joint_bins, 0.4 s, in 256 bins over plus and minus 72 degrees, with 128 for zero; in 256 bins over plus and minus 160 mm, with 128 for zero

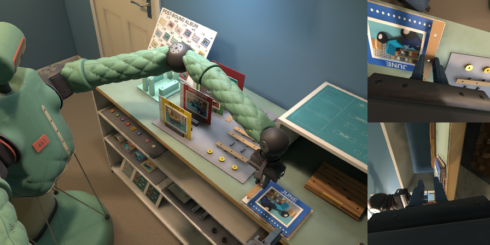R joints 101 42 -123 81 -119 -31 118, 1021 -181 861, 58 82 0, 13 -9 -99, 22. L joints 107 13 -110 64 -69 83 -78, 966 -9 886, 0 1 -100, -82 57 0, 19. Torso joints 460. Base. Camera 822 -704 1758, -14 73 -67, 98 20 1

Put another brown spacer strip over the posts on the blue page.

128 128 128 128 128 128 128 51 128 129 128 130 128 128 129 0 128 128 128 128
